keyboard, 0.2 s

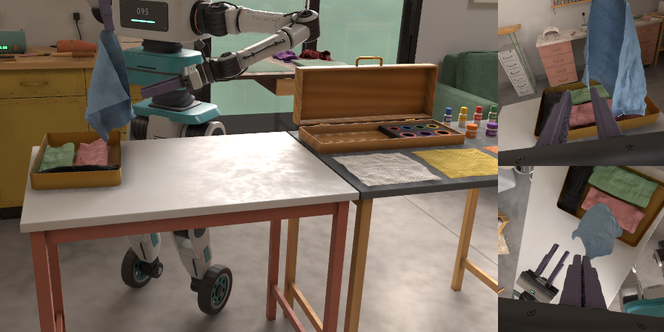R -403 212 1715, 21 95 -23, -45 30 84, 2. L -290 388 1643, -94 32 -13, -13 0 99, 31. Base. Camera 618, 1 35 94, 100 -3 0

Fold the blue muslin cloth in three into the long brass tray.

R> x2 L> a8 f2 w1 j1
